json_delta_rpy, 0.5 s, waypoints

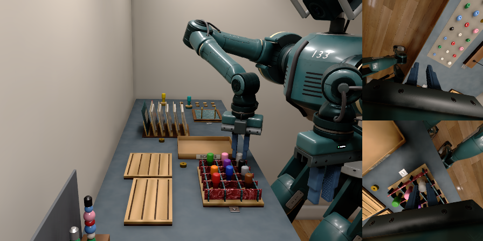R 306 4 74, 0 0 -100, -82 58 0, 19. L 330 363 152, 1 0 -100, 100 1 1, 20. Base. Camera 738 783 466, -29 -90 -32, -95 30 2

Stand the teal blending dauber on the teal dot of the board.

{"right": {"position": {"x": 0.3, "y": -0.4, "z": -2.9}, "rotation": {"roll": 0.0, "pitch": 0.3, "yaw": 0.0}, "grip": 0.29}, "left": {"position": {"x": 0.2, "y": 0.0, "z": -0.1}}, "base": {"forward": 0.1, "left": 0.2, "turn_left": 0.0}}
